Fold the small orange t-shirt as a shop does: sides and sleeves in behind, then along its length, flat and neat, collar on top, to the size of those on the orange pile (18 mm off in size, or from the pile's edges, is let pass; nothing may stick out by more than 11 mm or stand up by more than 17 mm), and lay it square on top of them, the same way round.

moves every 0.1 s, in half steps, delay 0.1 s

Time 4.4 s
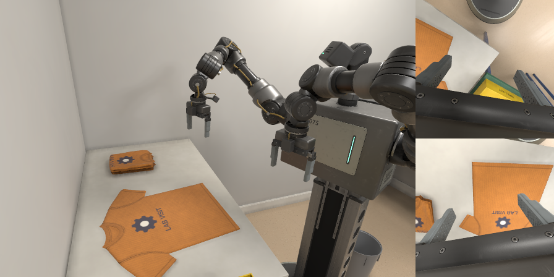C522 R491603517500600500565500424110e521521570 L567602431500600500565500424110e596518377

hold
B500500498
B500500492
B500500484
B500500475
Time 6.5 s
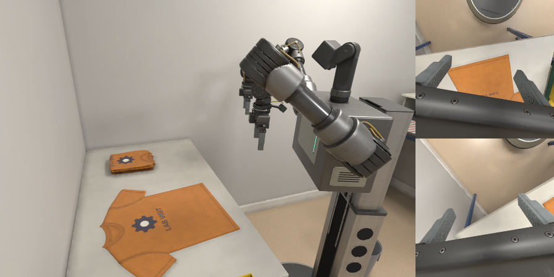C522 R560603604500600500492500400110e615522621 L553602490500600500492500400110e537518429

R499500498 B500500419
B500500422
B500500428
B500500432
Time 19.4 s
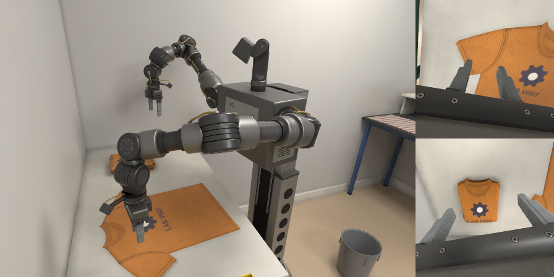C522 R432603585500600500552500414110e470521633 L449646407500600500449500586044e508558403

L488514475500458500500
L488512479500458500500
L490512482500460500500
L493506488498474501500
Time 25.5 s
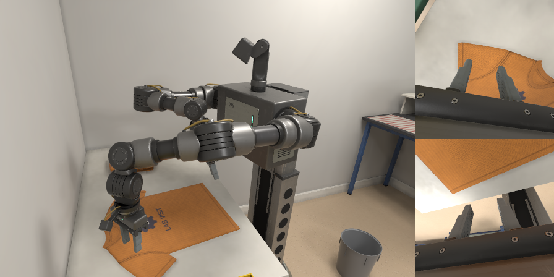C522 R511641488527596493478513597043e437565517 L445650401500600500421500561044e505565405

R487522514504470528500e553450450
R490514510502480520500e541464466
hold
R498500501
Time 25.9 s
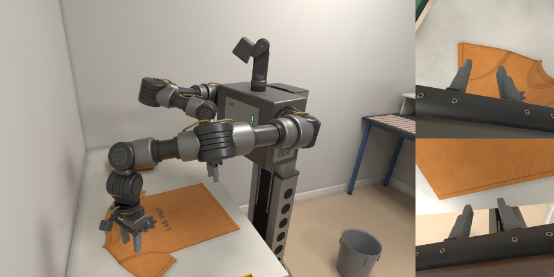C522 R509645490511599498458506591043e447556508 L446650401500600500421500561044e505565405

hold
hold
B500500497
B500500487
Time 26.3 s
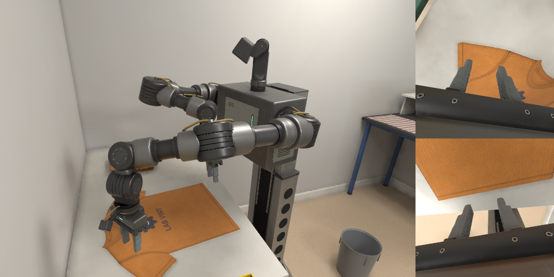C522 R509645490510599498458506590043e447556508 L445650401500600500421500561044e505564405

B500500472
L496500505 B500500456
B500500443
R498500505 L497498506 B500500434
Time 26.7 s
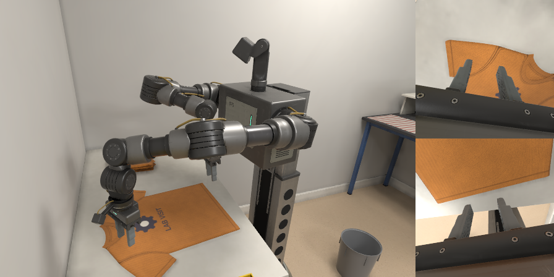C522 R507645494510599497464506593043e446556516 L437650409500600500425500566044e497564410

B500500430
L501498502 B500500427
B500500429
B500500435
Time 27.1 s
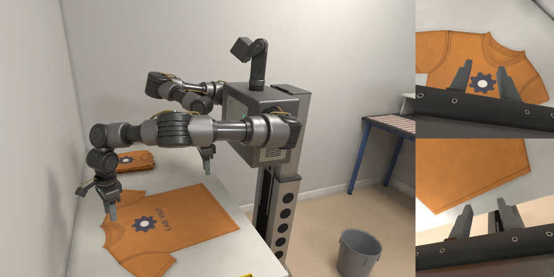C522 R502645506509599495484506598043e447556540 L416650438500600500440500580044e475564426

B500500444
L501500497 B500500456
B500500472
L502500495 B500500487
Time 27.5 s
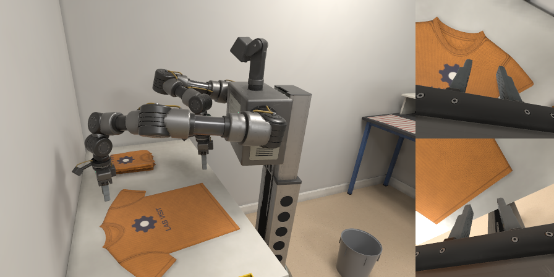C522 R499645517508599493501507600043e451556559 L404650464500600500454500589044e460565443

R500500496 L503500494
L502500495
hold
hold
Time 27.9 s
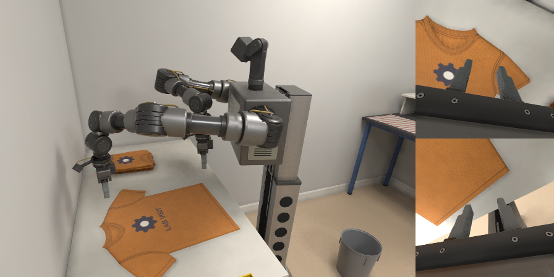C522 R499645518508599493503506600043e452556562 L403650467500600500456500590044e458564444

hold
R502510499501492502500 L501508502
R504522495502482504500 L500518500
R506532494503478505500 L500528500
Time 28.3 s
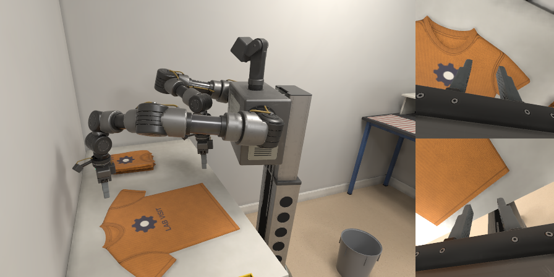C522 R499646518508599494501506600043e452556561 L403650467500600500456500590044e458565444

R506536494503476505500 L498530501
R504540495503476505500 L499534503
R504544495502478504500 L500538504500502500500
R504548495500478504500 L502542504
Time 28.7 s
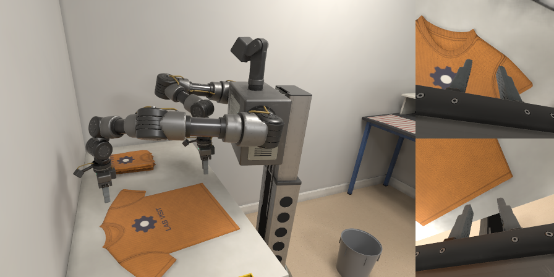C522 R500653517505600497485504599043e453562555 L403656467500600500456500590044e457569445

R506552494500478504500 L501544502
R506552494503476505500 L498546501
R506550494503478505500 L498544501
R504548495503478505500 L501542502
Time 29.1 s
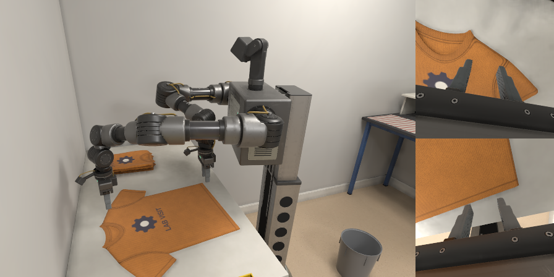C522 R501663516503600498470502595043e454570550 L403665468500600500457500590044e457575447

R504548495500478504500 L501540502
R503544496 L499538503
R502540499501494502500 L500534500
R498534501 L501530502
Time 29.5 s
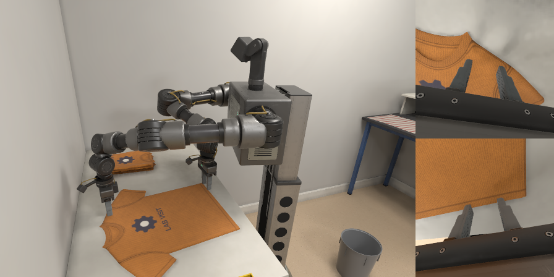C522 R502672515500600500458500591043e456578545 L403673468500600500457500590044e457580449

R500526500 L500522500
R500516500 L500514500
L500504500
hold
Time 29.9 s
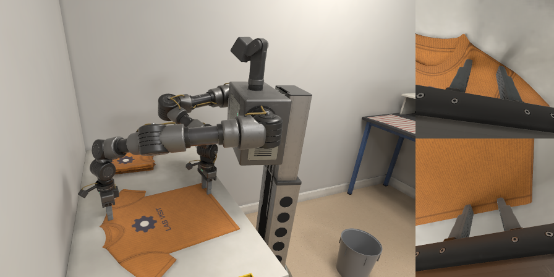C522 R502678515500600500457500590043e456583545 L403678468500600500457500590044e457584450

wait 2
R500500500 L500500500
R500502500 L500504500
R501504502 L500506500
R501506502 L500506500
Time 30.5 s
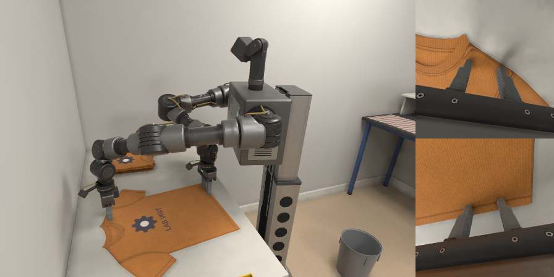C522 R502678515500600500457500590043e456583545 L403678468500600500457500590044e457584450

R500506500 L500506500
L501506502
R502504499 L501508502
R502506499 L500508500
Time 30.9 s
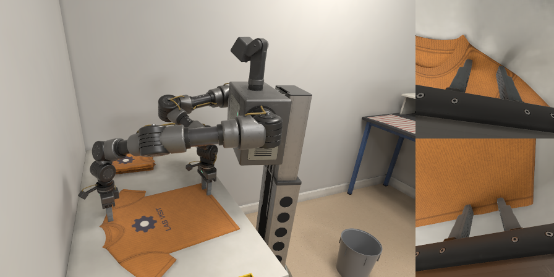C522 R502679515500600500457500590043e456584545 L403679468500600500457500590044e457585451

hold
R500504500
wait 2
R500504500500500500497 L500506500500500500497
hold
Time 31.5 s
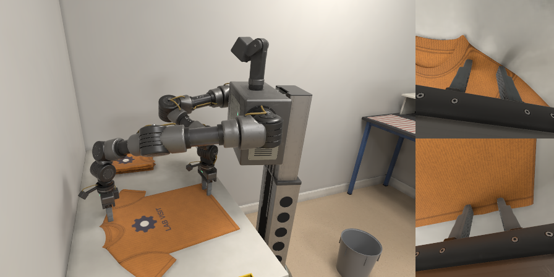C522 R502679515500600500457500590043e456585545 L403679468500600500457500590044e457585451

L500506500500500500497
R500504500500500500497
hold
hold
